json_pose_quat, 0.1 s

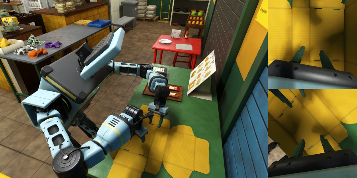R 491 -113 106, 10 24 -97, 86 -50 -4, 52. L 545 42 68, -3 -36 -93, -98 22 -5, 52. Base. Camera 643 -661 810, -26 78 -57, 94 33 1
{"right": {"position": [0.491, -0.113, 0.106], "rotation": [0.079, -0.861, -0.492, -0.100], "gripper": 0.052}, "left": {"position": [0.545, 0.042, 0.068], "rotation": [0.128, 0.612, -0.769, 0.132], "gripper": 0.052}, "base": [0.000, 0.000, 0.000]}

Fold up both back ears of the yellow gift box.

{"right": {"position": [0.510, -0.132, 0.104], "rotation": [0.070, -0.911, -0.399, -0.080]}, "left": {"position": [0.552, 0.065, 0.071], "rotation": [0.103, 0.517, -0.842, 0.113]}}
